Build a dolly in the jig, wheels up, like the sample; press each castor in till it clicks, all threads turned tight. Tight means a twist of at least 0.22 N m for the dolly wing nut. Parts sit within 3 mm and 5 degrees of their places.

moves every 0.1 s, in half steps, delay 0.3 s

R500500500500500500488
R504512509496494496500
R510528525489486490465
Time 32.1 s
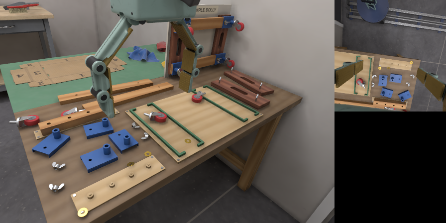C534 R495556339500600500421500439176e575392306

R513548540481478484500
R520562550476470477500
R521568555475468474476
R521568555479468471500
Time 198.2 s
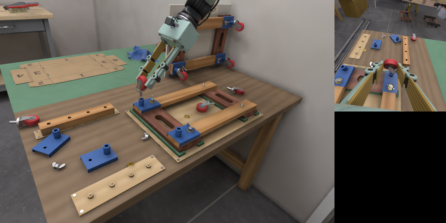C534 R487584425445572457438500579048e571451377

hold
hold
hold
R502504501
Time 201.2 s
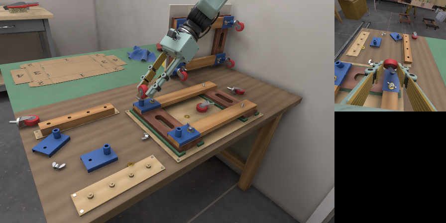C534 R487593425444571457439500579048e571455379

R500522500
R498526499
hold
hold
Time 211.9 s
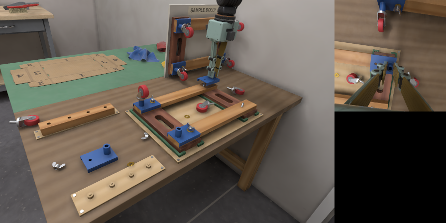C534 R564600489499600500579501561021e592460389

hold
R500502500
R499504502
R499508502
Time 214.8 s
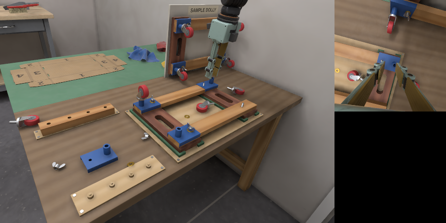C534 R561596485491599507569500573040e594447383

R485500463509470522500
R483498462506470523500
R484500465504468524500
R483500462504466524500
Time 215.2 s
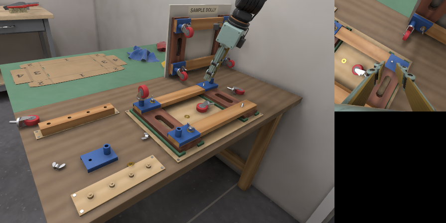C534 R558595476474595515547499588040e600435377

R481500457504464529500
R477500453502460532500
R474500449500454536500
R472498444497450541500
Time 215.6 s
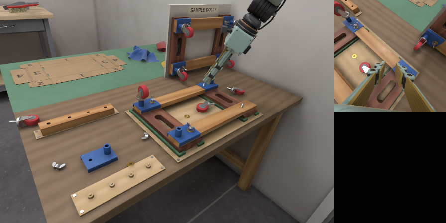C534 R554595466454588511522500597037e608434378

R472500439494448544500
R472500435489446544497
R472508436486446542500
R474520440482448540500
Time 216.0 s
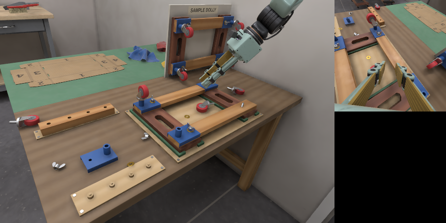C534 R549595456436577496493500600037e613440383

R478540446482454536500
R484570456484464528500
R489582468486474520500
R494570481
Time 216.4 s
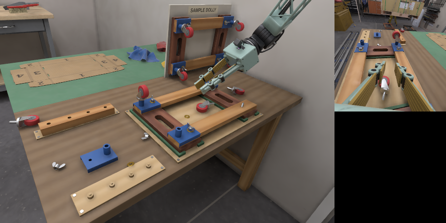C534 R543597441426553459452500588034e614469397

R496548491496496507500
R499520497
hold
hold
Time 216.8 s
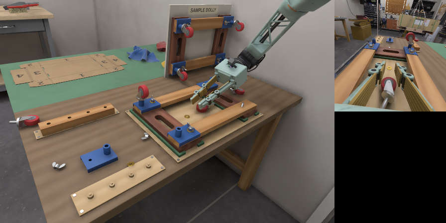C534 R541612435428541444439501579034e611492403

R500500500
R496504496
R482510487501500498500
R469518478
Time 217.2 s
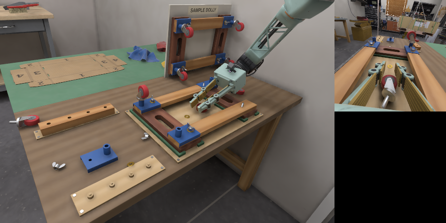C534 R541613435428540444439500579034e612493403

R463520470501500498500
R469518473
R476514481
R483510489
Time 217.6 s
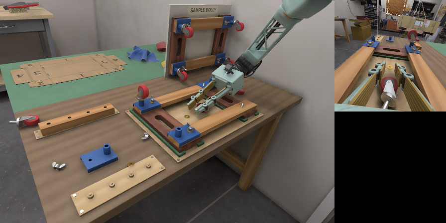C534 R537615432428541444439500579034e609492402

R492506494
R496506496500500500483
hold
hold
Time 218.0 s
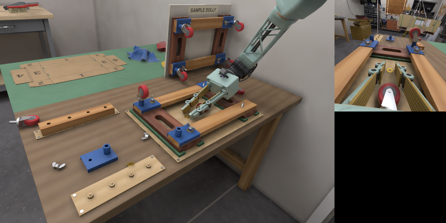C534 R532618428428541444439500579034e605492402

hold
hold
hold
hold
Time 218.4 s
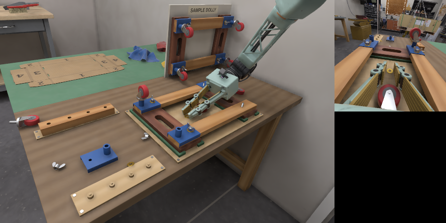C534 R531618428428541444439500579022e604492402

hold
R500480500
R501452503501504498500
R507418517501514498500
R516406535501528498500
R526424556500546500500
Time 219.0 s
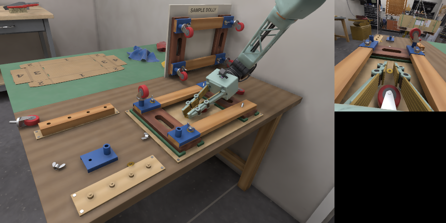C534 R531616427427540444439500579021e605487401

R532454570499560502500
R535482578501568503500
R536496579502568501500
R537500574501568498500
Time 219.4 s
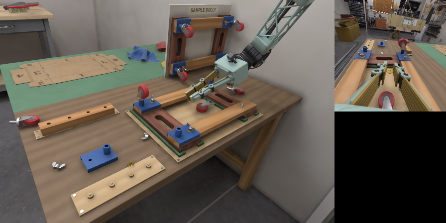C534 R534600434418542461457500590021e612470397

R535502573501566498500
R533500568501562498500
R532502565501558498500
R529502562499556497500
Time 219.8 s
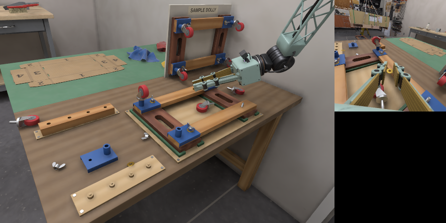C534 R541597451409540505505500600021e622458393

R528504561501556498500
R527506558502554496500
R526508556502552496500
R520516544501544498500
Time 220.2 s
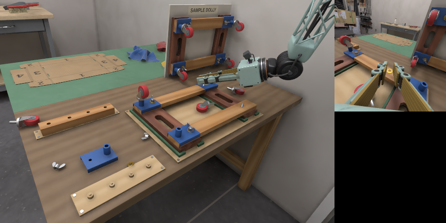C534 R549597467421540546551501586021e618451389

R515520532501532498500
R509516518501520498500
R501506507
hold
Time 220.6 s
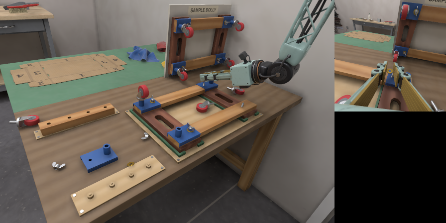C534 R554600477440541569575500566021e609451388

hold
hold
R496504503
R496508503
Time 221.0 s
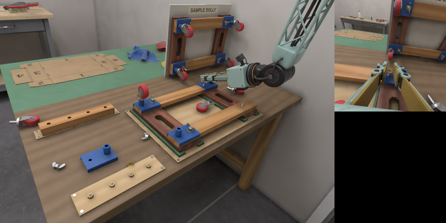C534 R555601479445541572579500561021e607452388

R496510503
R499508502
R500510500
R501512498
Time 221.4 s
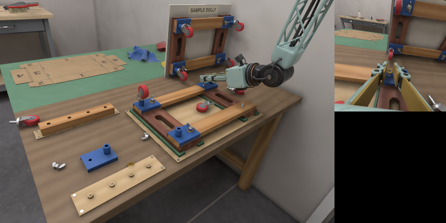C534 R554602479444541572579500561021e606453389

R501514498
R500500500
hold
hold
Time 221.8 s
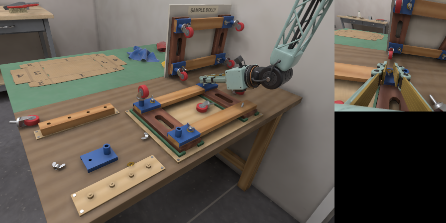C534 R554603479444541573579500561022e606454389

hold
hold
hold
R500492500
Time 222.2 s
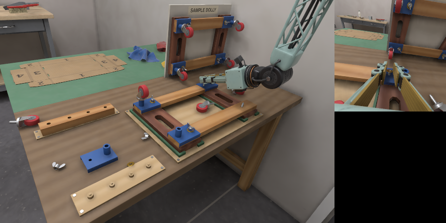C534 R554603479444541572579500561021e606454389

R500484500
R500486500
hold
hold
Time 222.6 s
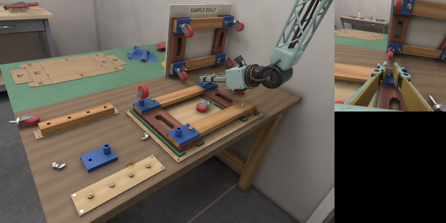C534 R554602479444541572579500561021e606453388

hold
R500500500501500498500
R500500500504498497500
R500500500507498495500
R503502499510498494500
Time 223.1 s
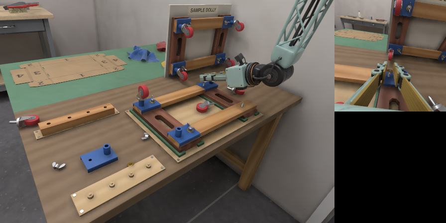C534 R554601479445541572579500561021e606452388

R501502498514496494500
R501502498517496493500
R500504500518498496500
R500502500519498498500
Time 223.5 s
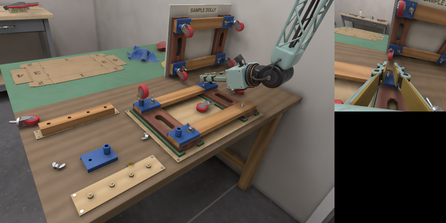C534 R555601479445539574578493562021e606453388

R500502500519496498500
R501502498518496500500
R501502498519498503500
R502502501518498505500
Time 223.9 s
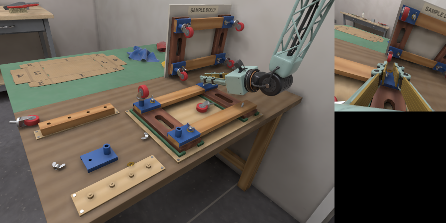C534 R555601479445532577576481562021e605458391

R503502499517498506500
R501500498516496508500
R501502498515496510500
R500502500513498509500
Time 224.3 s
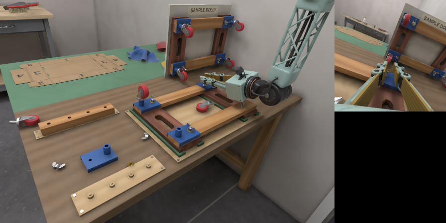C534 R555602479443520579575474561021e606468395

R498502499512498511500
R499502497512498513500
R501502498510498512500
R502508501501500498500
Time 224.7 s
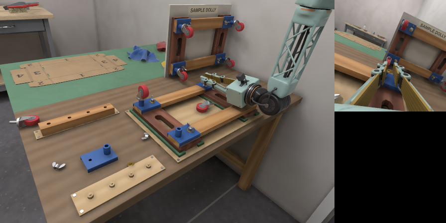C534 R555602479440510580575473560021e608475398

hold
R500500500504500502500
hold
hold
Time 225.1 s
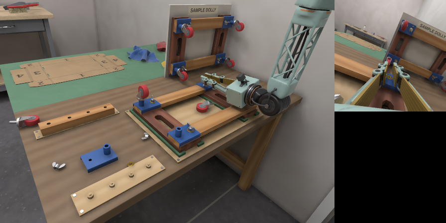C534 R555601479440511580575473560017e608475398

hold
R500502500502500501519
hold
hold
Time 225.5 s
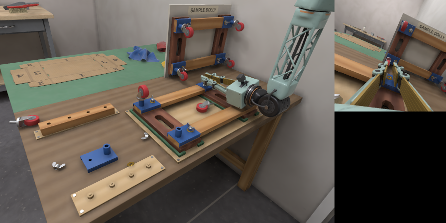C534 R555602479440509580576473560017e608477398

hold
hold
hold
hold
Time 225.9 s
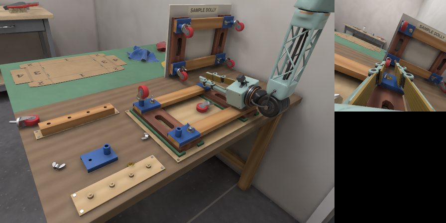C534 R555602479440509580576473559036e607477398

hold
R500500500500500500497
hold
R504498493
R513494482
R521490472
R529490461
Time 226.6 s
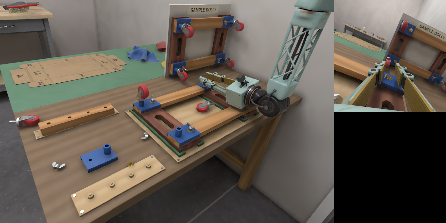C534 R555602479441509580576473560033e607477398

R536490455
R540494453
R537500454
hold
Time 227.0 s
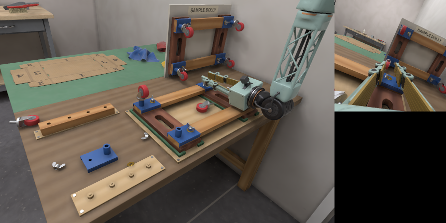C534 R557599475440505580576472559033e609477399

R494502499497506501500
hold
hold
hold
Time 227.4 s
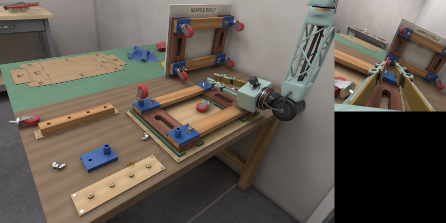C534 R562599469439509579575473561033e615473398

R499498502500486491500
R496498500501468480500
R498496499500456473500
R494498499500448469500
